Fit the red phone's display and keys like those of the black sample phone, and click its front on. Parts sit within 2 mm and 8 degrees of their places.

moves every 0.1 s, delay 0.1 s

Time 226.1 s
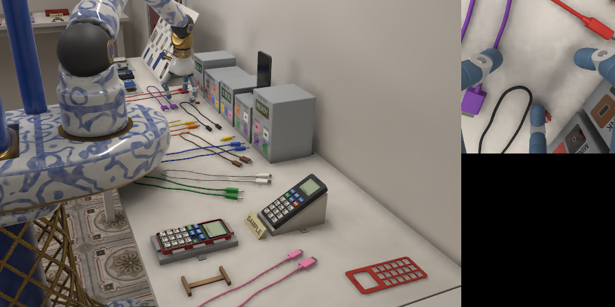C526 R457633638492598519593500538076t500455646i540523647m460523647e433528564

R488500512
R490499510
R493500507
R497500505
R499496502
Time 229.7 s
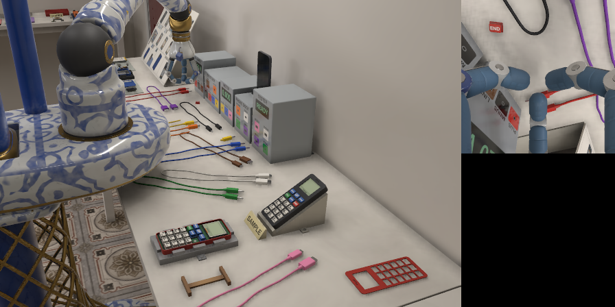C526 R460625638500600500413500550018t500483633i514508633m485509633e442534565

R500511500
R500507500
hold
R500501500
hold
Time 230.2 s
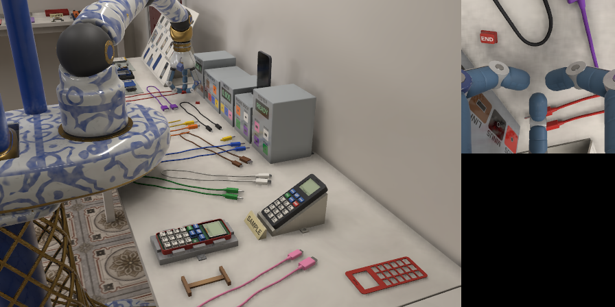C526 R460632638500600500414500550018t500483633i514508633m485509633e441538566

hold
hold
R501493498t500498500i503502500m498501500
R501485497
R502474493500501500500t500492500i507504500m493504500
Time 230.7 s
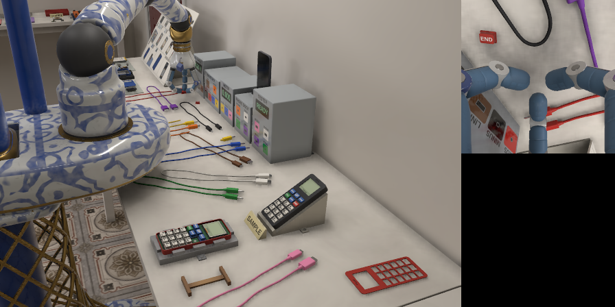C526 R460631638500600500414500550019t500482632i515508633m485509633e441537566

R503465489t500488500i511506500m489506500
R504455484500502500500t500485504i514508505m486508505
R505448480500503500500t500485509i516509511m484509511
R510449476499503500500t500486513i514508513m486508513
R515454473499503500500i510506509m490506509
